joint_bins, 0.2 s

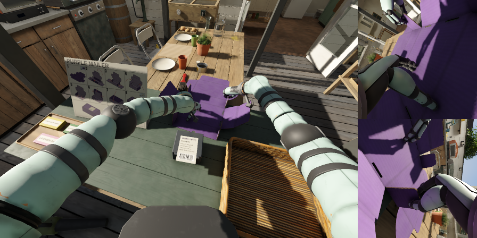R joints 60 32 -25 38 90 -56 -71, 711 -281 61, 47 -19 -86, 39 92 1, 2, tips 13 30 105, 18 46 105, 3 43 106. L joints 85 5 -98 38 84 -34 30, 620 -81 13, 12 9 -99, -74 67 -3, 81, tips 13 11 103, 18 -89 104, 4 -88 106. Torso joints 257. Base. Head 0 45. Camera 126 0 579, 63 0 -78, 0 -100 0

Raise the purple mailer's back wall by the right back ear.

125 130 126 137 126 126 137 0 128 130 127 128 127 127 128 127 127 128 128 128 128 128 128 128 255 128 128 128 128 128 128 128 128 128 128 128 128 128 128 128
